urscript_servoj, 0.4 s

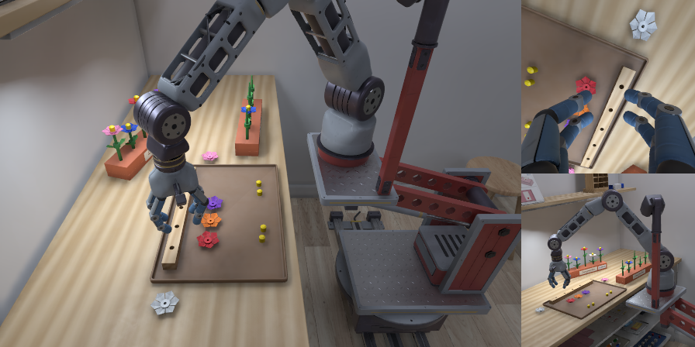R joints -40 33 97 -3 51 19, 742 366 110, 1 -4 -100, 92 39 -1, 46, tips 18 -30 147, 18 31 147, -18 31 147, -18 -31 147. Torso joints 358. Base. Camera 576 927 658, -1 -80 -60, -100 1 1
servoj([-0.7063, 0.5750, 1.6919, -0.0445, 0.8920, 0.3349])
rq_move(163)
set_thumb([0.018, -0.030, 0.147])
set_index([0.018, 0.031, 0.147])
set_middle([-0.018, 0.031, 0.147])
set_ring([-0.018, -0.031, 0.147])
set_torso([0.358])
set_base([0.000, 0.000, 0.0000])

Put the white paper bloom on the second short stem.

servoj([-0.7938, 0.7602, 1.4365, -0.0091, 0.9534, 0.5536])
set_middle([-0.018, 0.030, 0.146])
